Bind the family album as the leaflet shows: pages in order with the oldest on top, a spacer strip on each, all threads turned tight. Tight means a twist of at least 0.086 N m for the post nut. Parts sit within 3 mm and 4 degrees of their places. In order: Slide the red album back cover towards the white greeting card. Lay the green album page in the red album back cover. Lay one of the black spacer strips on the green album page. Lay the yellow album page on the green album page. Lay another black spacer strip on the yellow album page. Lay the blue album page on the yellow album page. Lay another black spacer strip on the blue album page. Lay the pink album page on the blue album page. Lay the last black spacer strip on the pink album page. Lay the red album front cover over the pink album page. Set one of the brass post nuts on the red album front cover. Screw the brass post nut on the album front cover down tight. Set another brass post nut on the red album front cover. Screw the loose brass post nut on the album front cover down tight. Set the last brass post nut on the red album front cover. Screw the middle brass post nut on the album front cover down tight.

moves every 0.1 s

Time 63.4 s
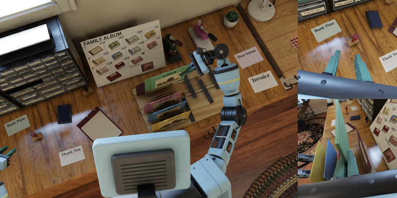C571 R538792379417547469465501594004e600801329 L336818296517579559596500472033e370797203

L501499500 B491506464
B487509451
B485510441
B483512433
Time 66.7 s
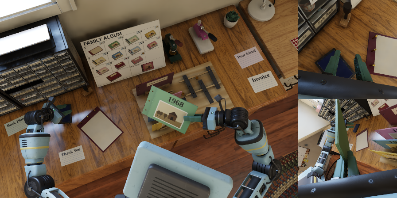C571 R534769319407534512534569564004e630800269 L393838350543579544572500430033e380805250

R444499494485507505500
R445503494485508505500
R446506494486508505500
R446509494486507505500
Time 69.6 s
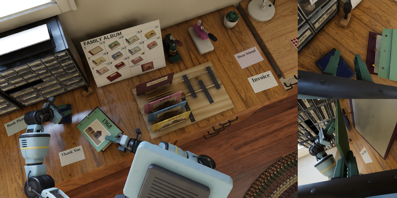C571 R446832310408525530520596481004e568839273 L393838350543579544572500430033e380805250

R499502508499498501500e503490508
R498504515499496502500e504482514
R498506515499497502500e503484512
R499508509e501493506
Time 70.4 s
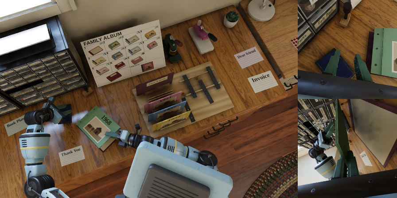C571 R445835315406524526519596480004e569833278 L393838350543579544571500430033e380805250

R500501500500499500500
R500503500
R500506500
R500507500
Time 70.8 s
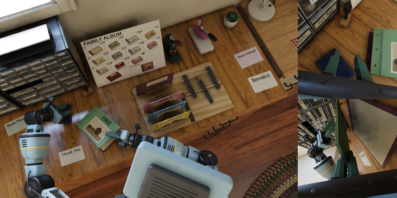C571 R445837315406524526519596480004e569833278 L393838350543579544572500430033e380805250

R500509500
R500511500
R500512500
R500511500
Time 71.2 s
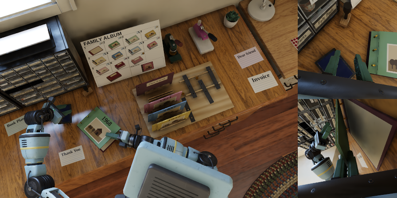C571 R445841316406524526519596480004e569835277 L393838350543579544572500430033e380805250

R500507500
hold
hold
R500500500500500500522 L494492511
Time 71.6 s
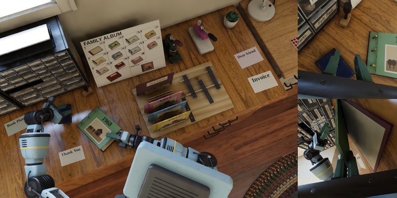C571 R445843315406524526519596481004e569835276 L393838350543579544572500430033e380805250

R500500499500500499500 L489482521500499500503
R502502498499500495500 L493472524501495500500
R503504497500499492500 L500468518501490500500
R503504497500499491500 L510474503502488500500
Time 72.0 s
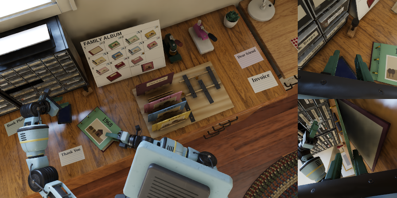C571 R445844315408529525525595481026e569834277 L390828359540578547576500435036e385800259

R503505497500499491500 L518484489502489500500
R502505497500499491500 L522491481502489500500
R503505497500499490500e499488508 L527492477502487499500
R504505496500499489500e498487508 L532493472501486499500
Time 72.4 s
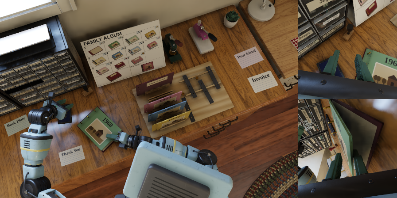C571 R446846313412542524538590481026e568831279 L399822352531577556587502451036e376801246

R504505496501499489500e497487507 L535492468502486499500
R504506495500499488500 L538492465502485498500
R506506495500499488500 L539492464502484498500
R507506494500499489500 L539492465502483498500
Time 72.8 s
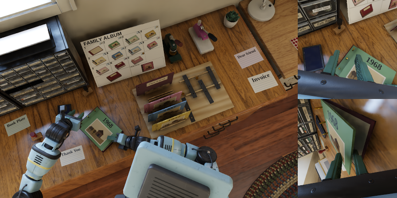C571 R448848312419554523551584482026e567826282 L412819339520575563595501469036e371798235

R508506493500499492500 L539492464501483499500
R510504490 L538492464501484499500
R512496489 L534493468502485499500
R513484488 L527495475501488499500
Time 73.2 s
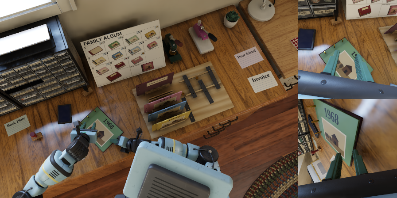C571 R452850308424562522559579482026e570825283 L428816324504572569600501493036e371799237

R511475489e511490506 L518496484500492499500
R507472494e506485508 L508498493
R502478497
R500489500
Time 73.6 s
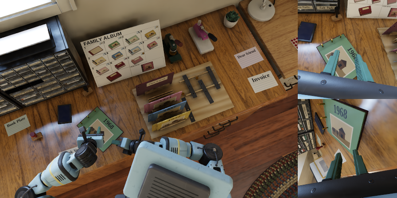C571 R456839304424561523559579482026e573821285 L434814318498572570600500503036e373800241

L500501500500500500500
hold
L500500500
B501499505
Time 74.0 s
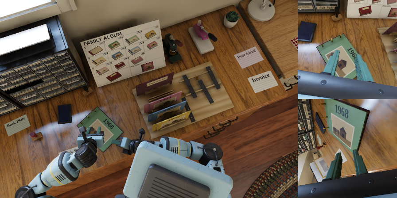C571 R456838304424562522559579482026e573820285 L434814318498572570600500503036e373800241

B502497519
R500500500 B504494537
B505492550
B505491552
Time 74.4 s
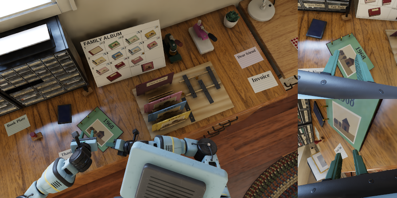C571 R447838300423561515560579488026e565820292 L424814312491572569599500512036e371800229

B505492545
B503495528
hold
hold
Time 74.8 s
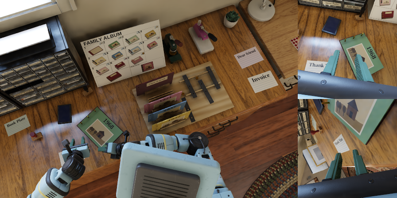C571 R439838295422562508561579493026e557820298 L416814305485572568598500521036e370800217

hold
hold
hold
R508487503502498501500
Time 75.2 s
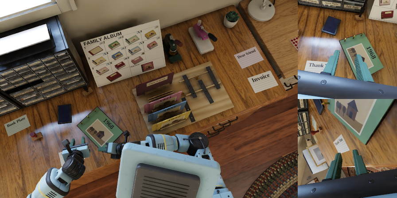C571 R440838295422561508561579494026e558820298 L416814305485572568598500521036e370800218

R516473507505496501500
R522462510507494501500
R526457511507492502500e526472513
R528454512508492502500
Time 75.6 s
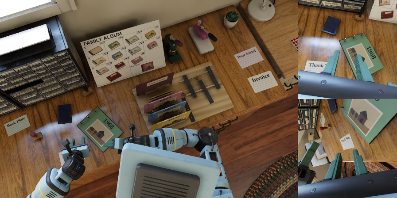C571 R450821300419559507559580508026e566812302 L416814305485572568598500521036e370800218

R530453513509492502500
R532456513509491502500
R534458515510490503500
R536460516510490503500
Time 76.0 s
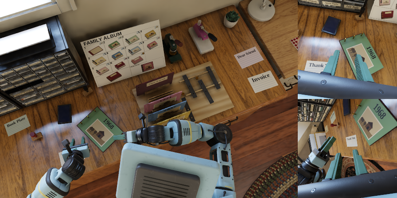C571 R464802306417555504554580527026e580801305 L416814305485572568598500521036e370800218

R538463517511489503500
R540466517512488503500
R543471518512488503500
R545476519513488503500e535495491
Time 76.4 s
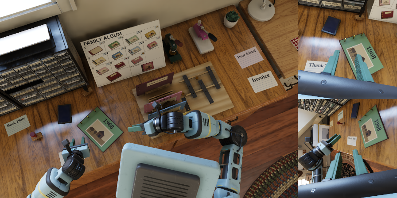C571 R482788313414551499544575549026e595797303 L416814305486572568598500521036e370800218

R546480520514487504500
R547485520514487504500
R547491520514487503500
R547495520514487503500
